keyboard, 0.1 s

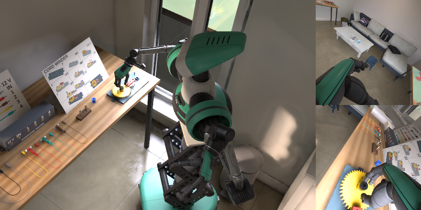R -107 1537 1646, -1 100 1, -74 0 -68, 29, tips 15 25 124, 24 69 125, 6 69 125, -10 40 66, -21 39 60. L 159 1044 657, -84 53 -14, -26 -15 95, 96, tips 15 12 123, 21 -106 124, 4 -106 125, -13 -107 122, -28 -104 102. Base. Camera 1613, 6 72 69, 100 -8 0

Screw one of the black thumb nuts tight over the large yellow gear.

R> f1 s1 q8
